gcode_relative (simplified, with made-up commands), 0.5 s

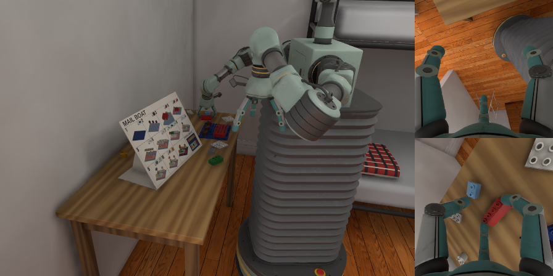R 436 -572 36, 1 -50 -87, -1 87 -50, 66, tips 0 -36 146, 38 22 148, -37 22 148. L 300 286 343, 0 0 -100, 0 -100 0, 142, tips 0 82 147, 71 -41 147, -71 -41 147. Base. Camera 483 1143 714, -3 -90 -44, -100 2 2

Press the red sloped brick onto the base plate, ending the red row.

T1 G91 G1 X-3.2 Y6.6 Z29.4 A3.2 B-4.0 C-7.3 S50.1
T1 M100 (index) -4.8 -3.3 -2.2
T1 M100 (middle) 4.8 -3.6 -2.3
